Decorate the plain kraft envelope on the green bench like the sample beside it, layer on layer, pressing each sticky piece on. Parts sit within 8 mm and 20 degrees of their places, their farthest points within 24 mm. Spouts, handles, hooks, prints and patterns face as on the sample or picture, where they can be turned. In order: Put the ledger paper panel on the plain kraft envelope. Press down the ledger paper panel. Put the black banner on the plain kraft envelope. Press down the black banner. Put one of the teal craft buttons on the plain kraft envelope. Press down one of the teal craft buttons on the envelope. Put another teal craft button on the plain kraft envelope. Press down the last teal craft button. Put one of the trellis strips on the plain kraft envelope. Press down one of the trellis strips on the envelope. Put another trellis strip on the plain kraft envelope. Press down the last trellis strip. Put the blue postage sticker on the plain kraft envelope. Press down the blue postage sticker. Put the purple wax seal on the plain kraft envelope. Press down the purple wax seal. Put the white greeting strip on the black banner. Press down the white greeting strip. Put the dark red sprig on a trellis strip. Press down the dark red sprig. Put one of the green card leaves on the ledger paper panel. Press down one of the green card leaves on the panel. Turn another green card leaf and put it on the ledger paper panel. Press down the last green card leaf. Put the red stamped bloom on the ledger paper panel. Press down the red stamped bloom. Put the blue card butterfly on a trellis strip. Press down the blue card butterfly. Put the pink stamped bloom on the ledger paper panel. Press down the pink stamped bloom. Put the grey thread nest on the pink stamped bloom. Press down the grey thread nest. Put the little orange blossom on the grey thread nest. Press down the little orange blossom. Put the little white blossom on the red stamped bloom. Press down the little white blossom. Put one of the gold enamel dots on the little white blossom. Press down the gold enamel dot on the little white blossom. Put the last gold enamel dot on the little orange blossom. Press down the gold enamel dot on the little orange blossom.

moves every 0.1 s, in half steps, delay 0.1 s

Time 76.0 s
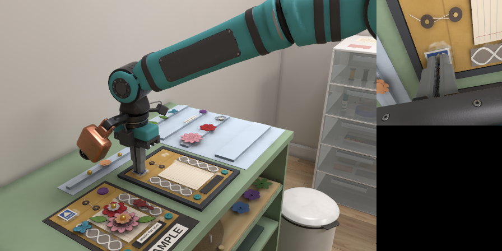C525 R463622447500600500583500444004

R502510499
R503510500
R503508500
hold
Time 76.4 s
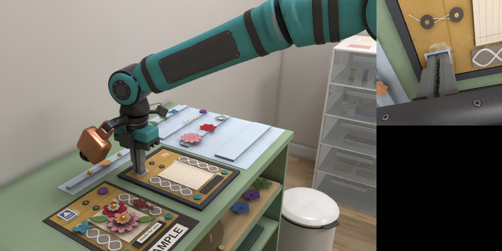C525 R463623447500600500583500444004

hold
R502486499
R504466502
R507452512
R516446528
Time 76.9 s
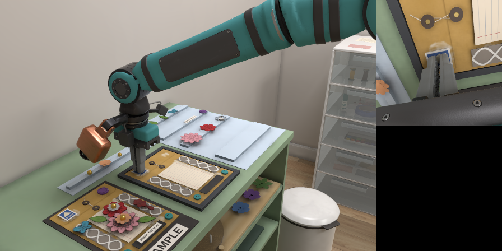C525 R463620447500600500583500444004

R528456554
R537466580
R547476604
R556484620
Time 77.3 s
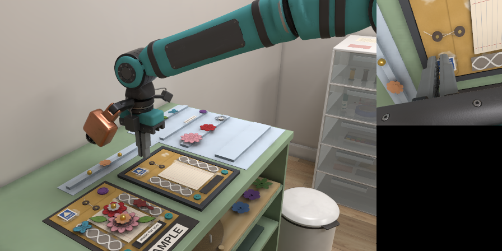C525 R467615455500600500583500444004

R561490629
R561494634
R561496634
R561498634
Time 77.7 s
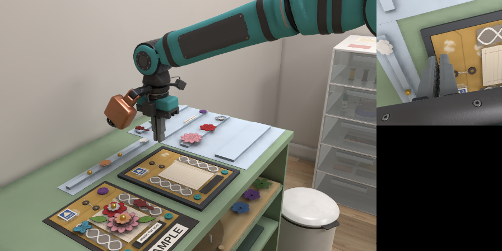C525 R475614474500600499583500444004

R561498634
R561498634
R561498634
R561498634
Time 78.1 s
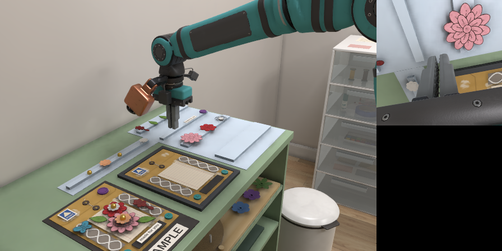C525 R485614495500600499583500444004

R561498634
R561498634
R561498634
R562500631
